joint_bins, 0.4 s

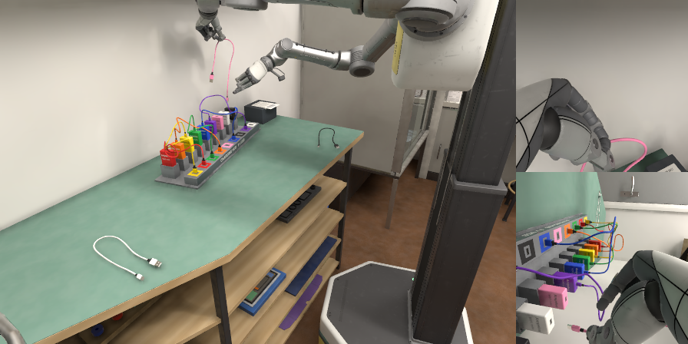R joints 23 45 -18 101 84 -46 -99, 718 -266 1016, 81 17 -56, -16 98 8, 11, tips 15 31 134, 17 70 135, 7 47 80, -11 44 71. L joints 96 14 -80 59 93 -37 55, 766 -242 1214, -21 -53 -82, -93 37 0, 0, tips 19 -47 124, 20 -57 125, 7 -48 68, -11 -46 60. Torso joints 848. Base. Camera 151 986 1373, 32 -82 -48, -94 -34 -4

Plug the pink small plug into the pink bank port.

140 116 134 86 170 109 64 28 128 128 128 128 128 128 128 128 128 128 128 128 128 128 128 129 128 128 129 0 128 128 128 128 128 128 128 128 128 128 128 128 128 128 128 128
